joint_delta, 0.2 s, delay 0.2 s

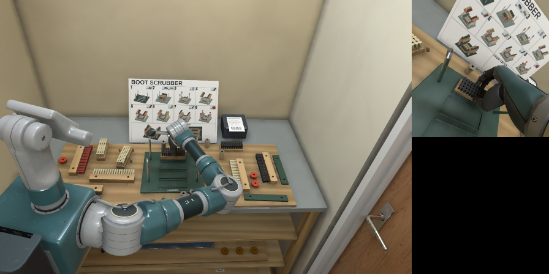R joints 68 43 -70 92 -124 63 -147, 643 -131 72, 0 1 -100, 96 27 0, 27, tips 15 25 124, 24 67 126, 6 67 125, -10 43 56, -22 42 51. Torso joints 684. Base. Camera -327 -400 996, 76 10 -64, 19 -98 7

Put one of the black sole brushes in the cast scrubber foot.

R496500498498497495500501t500499500i500501500m500501500r500500500l500500500
